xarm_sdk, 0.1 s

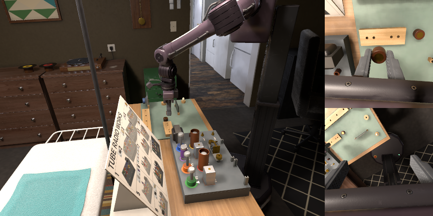R 435 88 574, 0 0 -100, 0 -100 0, 110. L 357 442 122, 0 0 -100, 36 -93 0, 25. Base. Camera 41 1250 595, 35 -81 -46, -93 -37 -5
right.set_servo_cartesian([435.2, 88.0, 574.3, 179.9, 0.1, 0.0])
right.set_gripper_position(850)
left.set_servo_cartesian([356.6, 441.9, 122.4, 180.0, -0.1, 20.9])
left.set_gripper_position(195)
base.move(0.0, 0.0, 0.0)

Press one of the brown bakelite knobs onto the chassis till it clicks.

right.set_servo_cartesian([435.5, 88.1, 574.2, 179.9, 0.1, 0.1])
left.set_servo_cartesian([297.7, 456.1, 130.5, 179.9, -0.1, 23.4])
left.set_gripper_position(3)
base.move(-0.1, -0.1, 0.0)
